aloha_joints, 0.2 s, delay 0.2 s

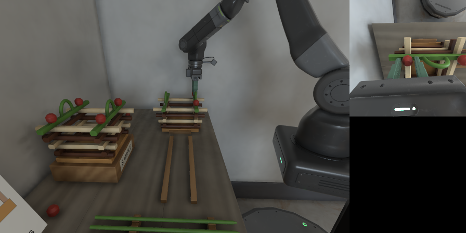R joints 22 44 80 0 57 137, 533 -258 150, 0 0 -100, -36 93 0, 32. Torso joints 428. Base. Camera 331 597 397, 31 -86 -40, -94 -34 -1
[0.378, 0.761, 1.392, 0.001, 0.988, 2.396, 0.29, 0.428, 0.000, 0.000, 0.000]

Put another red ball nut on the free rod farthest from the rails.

[0.328, 0.734, 1.273, -0.035, 1.155, 2.224, 0.38, 0.428, 0.000, 0.000, 0.000]
